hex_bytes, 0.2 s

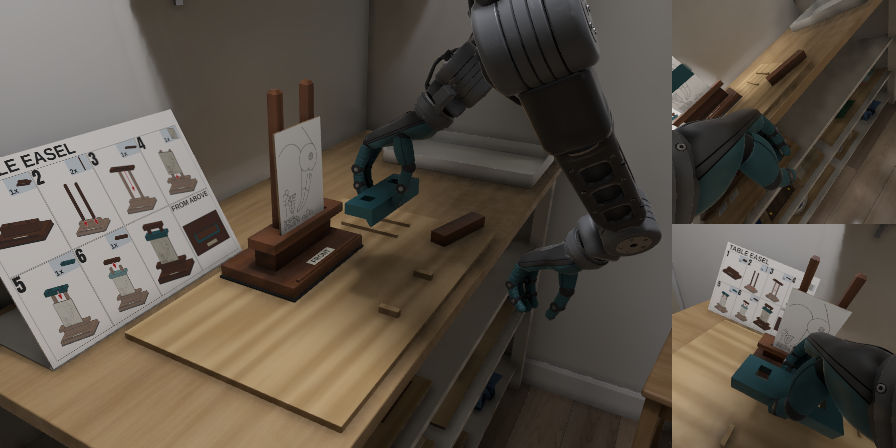R 72 343 862, -13 97 -23, -86 1 51, 41, tips 16 18 124, 21 75 125, 4 75 125, -13 74 122. L 336 516 806, -1 100 0, 60 1 -80, 20, tips 15 -29 124, 21 -64 125, 4 -65 125, -13 -64 121. Base. Camera 531, 0 42 91, 100 -1 0

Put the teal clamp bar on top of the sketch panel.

8979565D9800800800B847F27FA802800800800800800800800800800800800800800800800C86800800800800800800800800800800800800800800800
